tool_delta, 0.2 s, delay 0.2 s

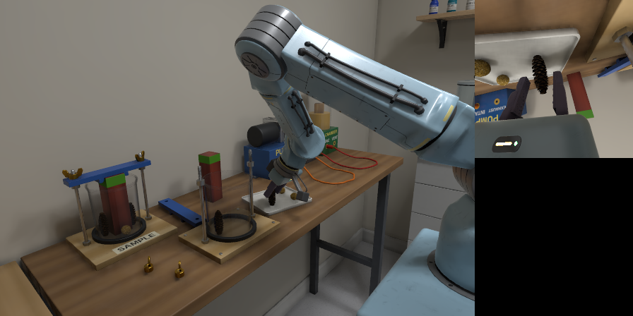R 75 356 853, -45 84 30, -67 -9 -74, 40. Base. Camera 406, -1 28 96, 100 4 0

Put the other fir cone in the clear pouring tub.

R487497493508527535500 B500500500
